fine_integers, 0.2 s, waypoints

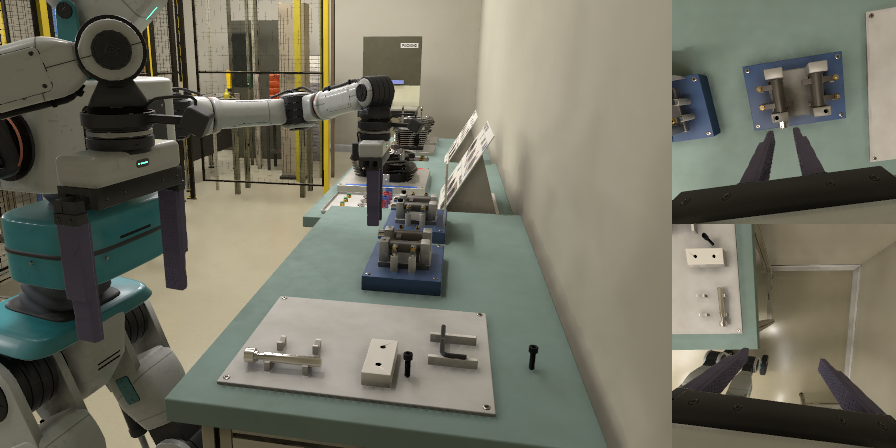R 421 -340 1029, 0 0 -100, 0 -100 0, 128. L 485 327 956, 1 1 -100, 16 -99 -1, 34. Base. Camera 823 -803 1282, -34 90 -28, 94 35 0
42077,-34038,102894,-31409,-3,1,12800,48495,32676,95619,-31237,-2462,-222,3414,0,0,0

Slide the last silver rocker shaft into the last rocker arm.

42064,-34038,102861,-31409,-1,-5,12800,48357,32672,97419,-31232,-2472,-180,3414,1,0,0
